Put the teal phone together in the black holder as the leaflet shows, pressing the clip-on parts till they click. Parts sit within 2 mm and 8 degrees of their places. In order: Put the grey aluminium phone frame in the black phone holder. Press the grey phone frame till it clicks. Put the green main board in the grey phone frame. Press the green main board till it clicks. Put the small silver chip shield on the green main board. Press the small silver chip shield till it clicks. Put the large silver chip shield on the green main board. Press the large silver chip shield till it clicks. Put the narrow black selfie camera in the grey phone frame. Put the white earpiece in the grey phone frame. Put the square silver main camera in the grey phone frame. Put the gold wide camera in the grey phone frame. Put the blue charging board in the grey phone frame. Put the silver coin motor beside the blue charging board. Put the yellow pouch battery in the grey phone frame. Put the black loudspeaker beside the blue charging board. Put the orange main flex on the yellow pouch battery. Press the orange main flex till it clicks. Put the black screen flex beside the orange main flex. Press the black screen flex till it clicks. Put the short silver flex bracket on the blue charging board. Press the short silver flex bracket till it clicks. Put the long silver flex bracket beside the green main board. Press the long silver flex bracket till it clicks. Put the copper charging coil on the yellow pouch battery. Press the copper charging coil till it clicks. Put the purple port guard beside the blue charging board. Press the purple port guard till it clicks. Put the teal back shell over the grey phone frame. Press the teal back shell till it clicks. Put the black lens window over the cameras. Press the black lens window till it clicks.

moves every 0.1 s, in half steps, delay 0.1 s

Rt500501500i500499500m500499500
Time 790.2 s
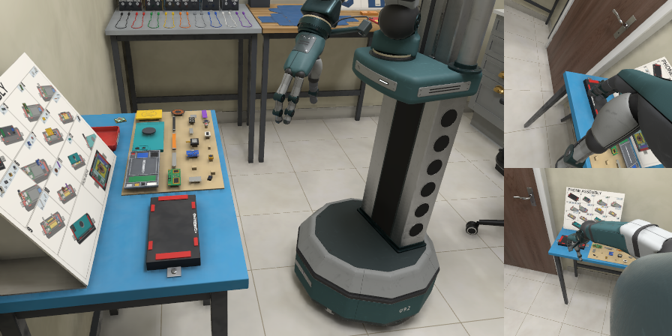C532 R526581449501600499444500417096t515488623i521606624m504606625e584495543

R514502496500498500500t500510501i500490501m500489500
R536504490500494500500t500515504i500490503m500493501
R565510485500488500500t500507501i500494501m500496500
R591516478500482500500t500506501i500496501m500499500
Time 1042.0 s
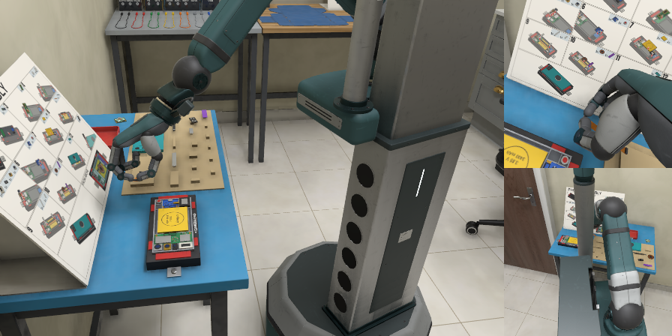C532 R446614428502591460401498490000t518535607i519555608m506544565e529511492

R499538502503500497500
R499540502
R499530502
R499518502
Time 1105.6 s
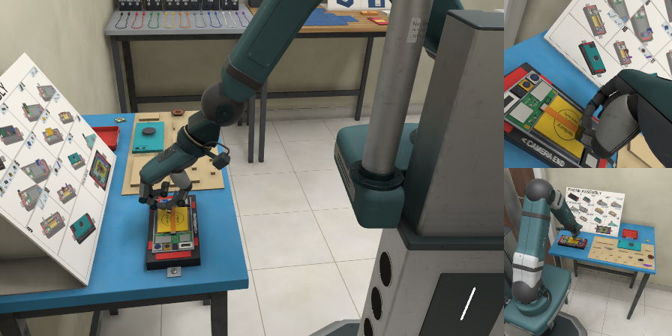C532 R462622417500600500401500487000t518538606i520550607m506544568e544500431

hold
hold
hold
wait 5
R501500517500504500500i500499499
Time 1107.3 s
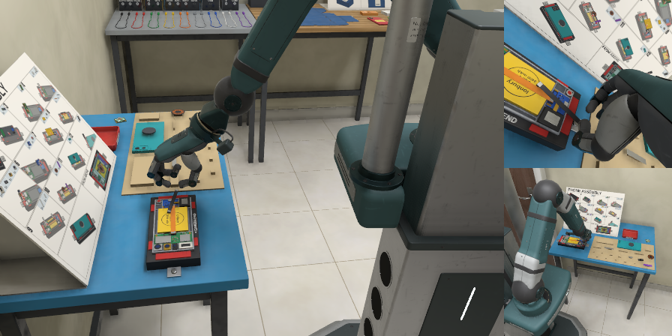C532 R463624439496600501400496501005t518532606i518562608m506543574e544500439

hold
R499500502
R499500502
hold
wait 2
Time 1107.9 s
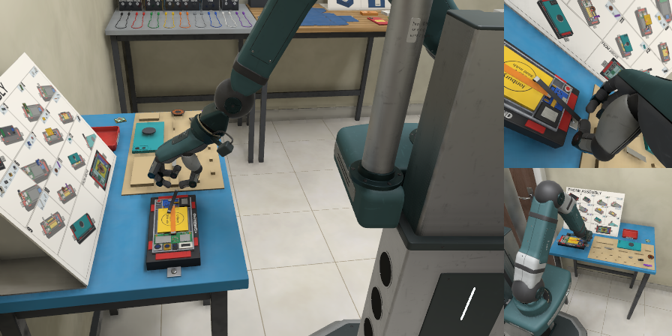C532 R463625440496600502400495502006t518532606i518562608m506544574e543500440

R500498500
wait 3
R500506500
R500512500
R500514500
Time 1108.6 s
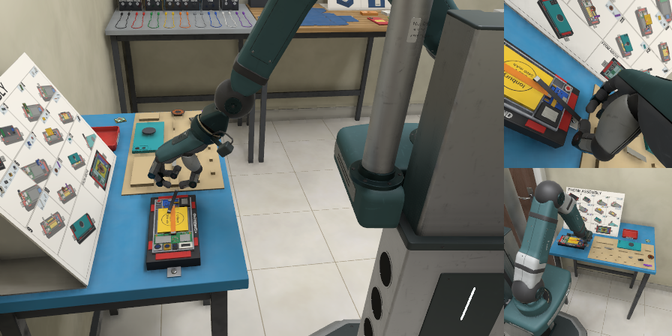C532 R463625440495600502400495502006t518532606i518562608m506544574e543501440

R502510501501500498500
hold
R502500501500500500500
R500500500
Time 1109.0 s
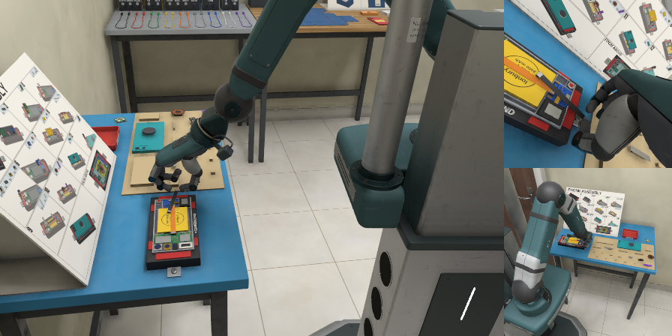C532 R463627440496600502400496502006t518532606i518562608m506544574e542502440

hold
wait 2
R500502500t500505500i500494499
hold
hold
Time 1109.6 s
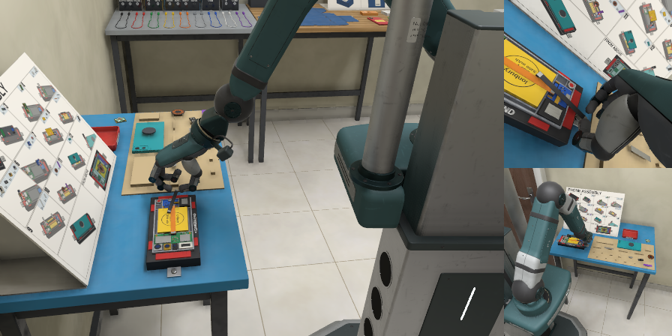C532 R463628440496600502400496502002t518534606i518559608m506544574e542502440

Ri501495500
hold
Rt500501500i501495500
Rt500499499i500499499
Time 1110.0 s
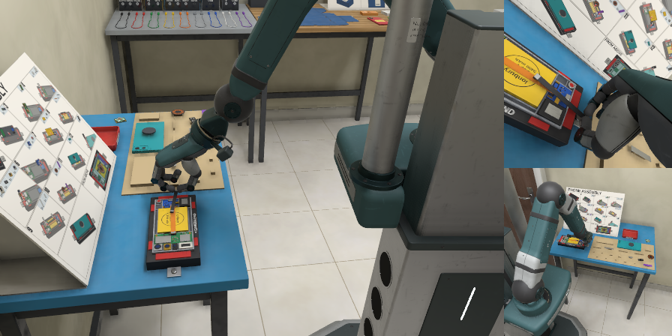C532 R463628440496600502400496502000t518536606i519554608m506544574e542502440

Rt500500499m500500498
Rm500500497
Rt500503499i500498499m500500497
Rm500500497
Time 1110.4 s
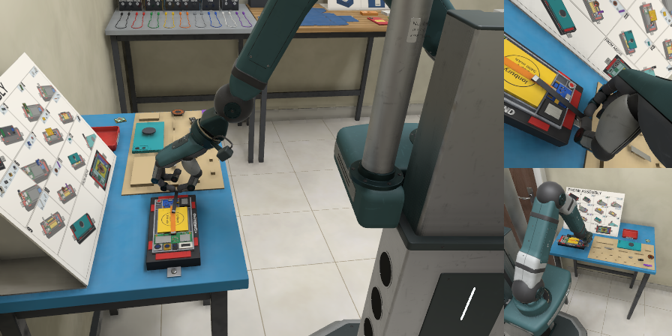C532 R463628440496600502400496502000t518536606i519554607m506544572e542502440

Rm500500497
hold
hold
R502498501m500500499
R502496501
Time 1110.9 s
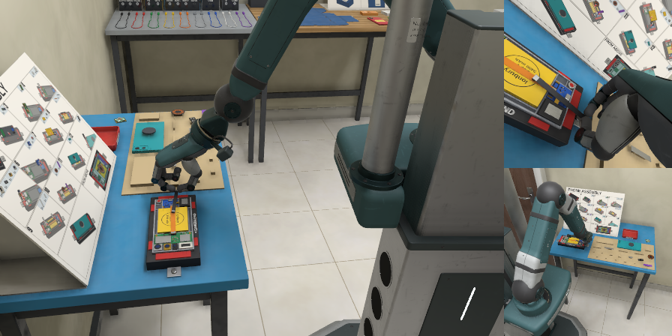C532 R463628440496600502400496502000t518536606i519554608m506544569e542502440

R500494500
R500492500
R500490500
R500488500
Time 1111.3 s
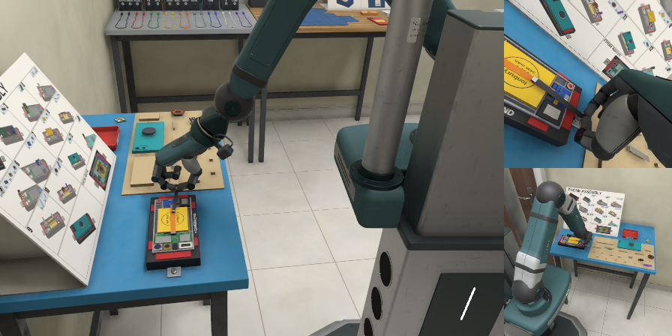C532 R463626440496600502400496502000t518536606i519554608m506544568e542501440

R500490500
R500492500
hold
hold
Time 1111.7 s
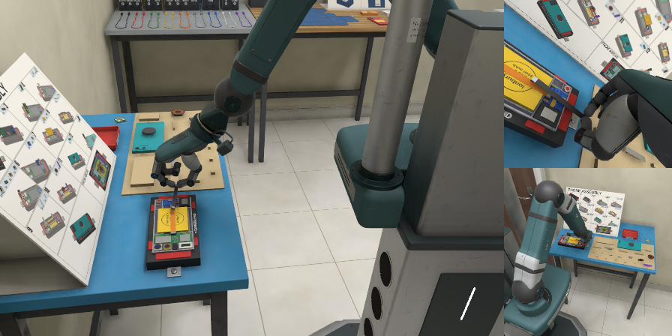C532 R463624440496600502400496502000t518536606i519554608m506544568e544500440

hold
B496500500
B483500500
B467500500
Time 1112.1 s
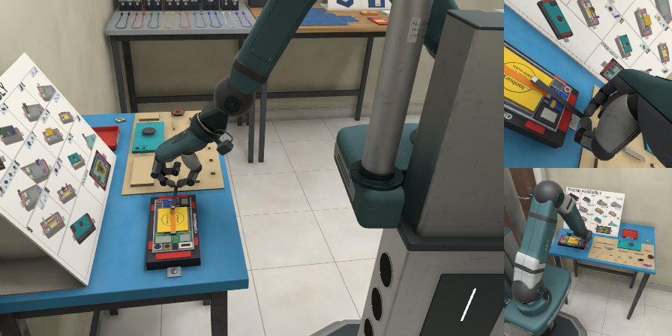C532 R463624439496600502400496502000t518536606i519554608m506544568e544500440

B455500501
B452500502
B457500501
B470500501
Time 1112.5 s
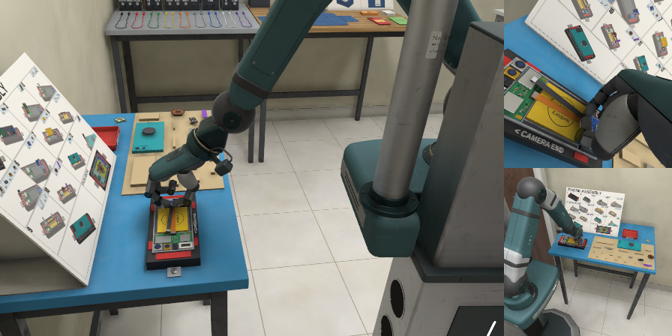C532 R464624420496600502400496502000t518536606i519554608m506544568e544500423

B486500500
hold
hold
hold
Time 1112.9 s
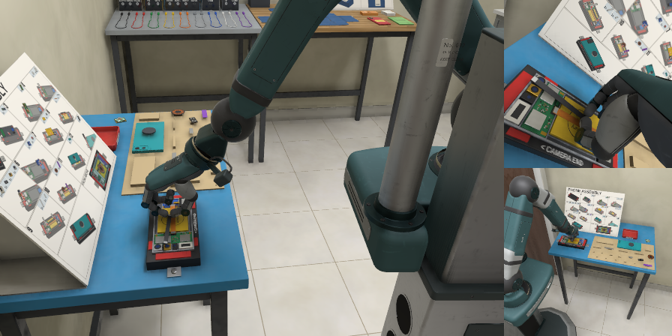C532 R464624415496600502400496502000t518536606i519554608m506544568e545500415

hold
hold
hold
hold
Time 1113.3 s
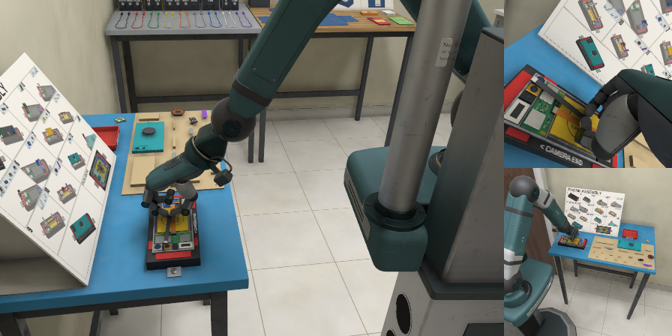C532 R464624415496600502400496502000t518536606i519554608m506544568e545500415

hold
R499500504501500498500
R498500506503498497500
R497500510503498497500
R496500511504498495500
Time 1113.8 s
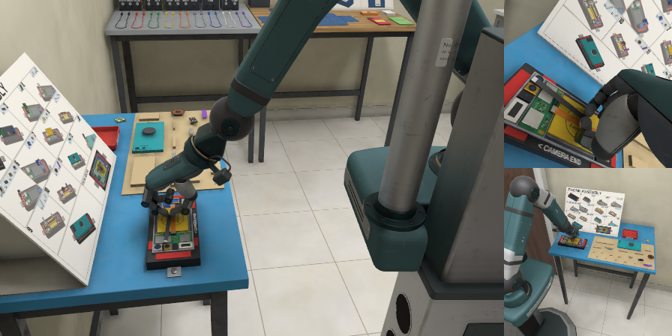C532 R464624416497600503400497501000t518536606i519554608m506544568e544500415

R493500515504496493500
R493500517504496493500
R492500519505496491500
R492500520507494490500
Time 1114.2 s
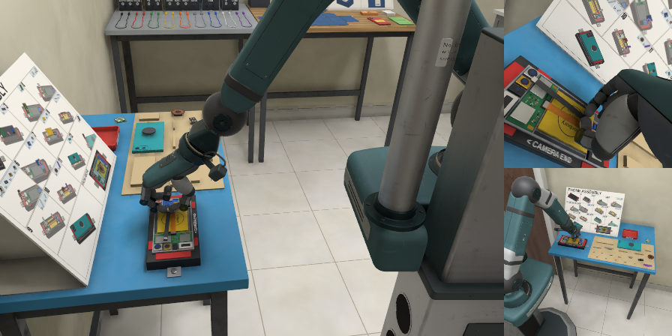C532 R463624418502600505400502499000t518536606i519554608m506544568e544501416

R493500521505494491500
R494500519504496493500
R495500515504496493500
R496500511504496495500
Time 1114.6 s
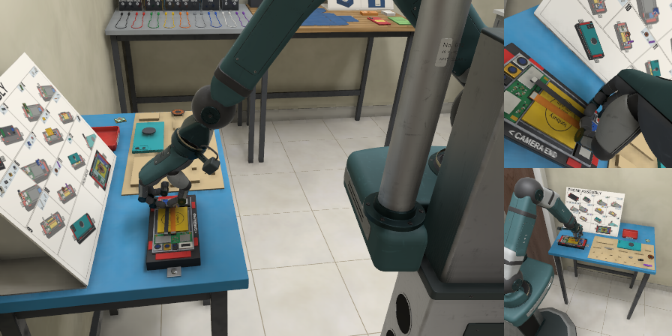C532 R462624423508599509400508495000t518536606i519554608m506544568e542502418

R495500509503498497500
R498500506
R499500504501500498500
hold
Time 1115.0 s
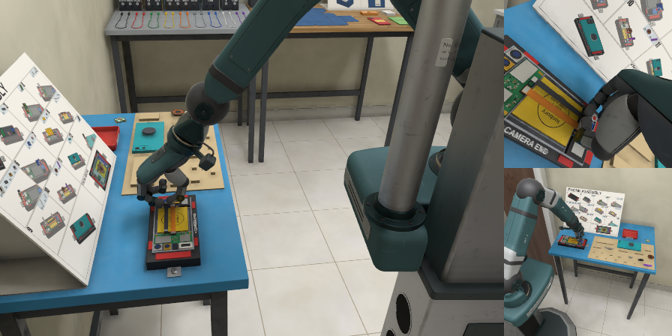C532 R461625425511599511401511494000t518536606i519554608m506544568e542503419

hold
hold
R500504500
R500506500
R500506500
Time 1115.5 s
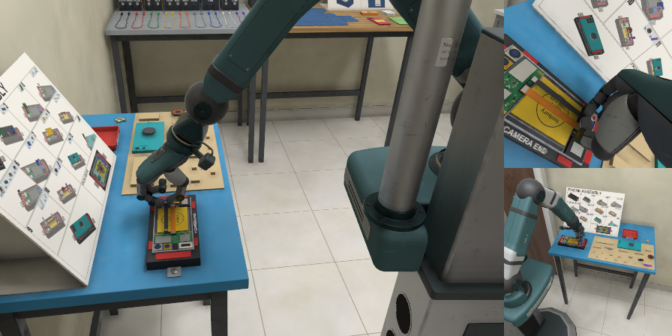C532 R461625425511599511401512493000t518536606i519554608m506544568e541503419

R500504500
hold
hold
hold
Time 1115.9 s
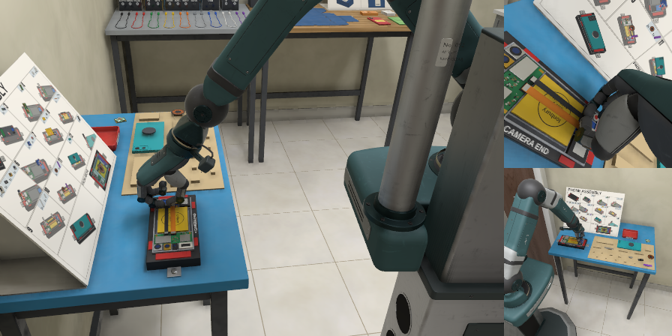C532 R461626425511599511401512493000t518537606i519553607m506544568e541504419

hold
R500502500t500501500
Ri500499500
Rt500499500i500501500
Rt500496500i500504500
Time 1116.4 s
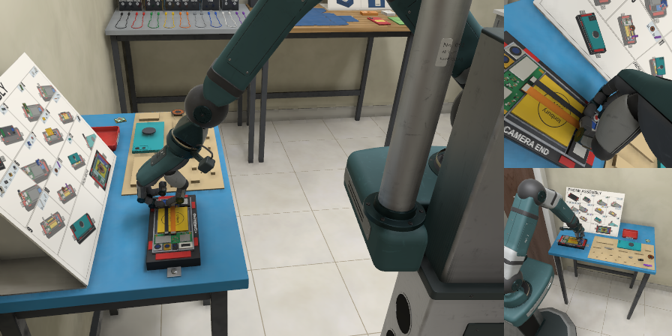C532 R461626425511599511401512494000t517537606i519553608m506544568e541504419

R502500501t500494502i499506500
hold
Rt500496500
hold
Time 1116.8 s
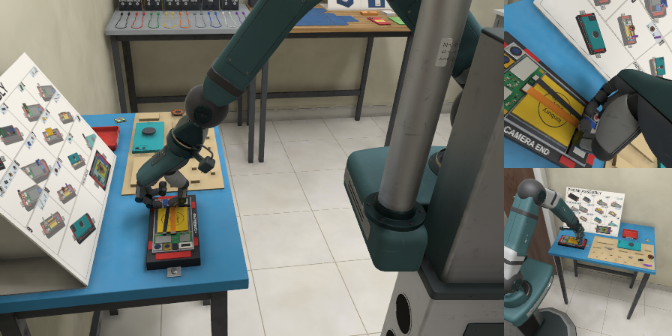C532 R461626425511599511401512494004t517532607i518559608m506544568e541504419

hold
hold
hold
R500500500t501498501
hold
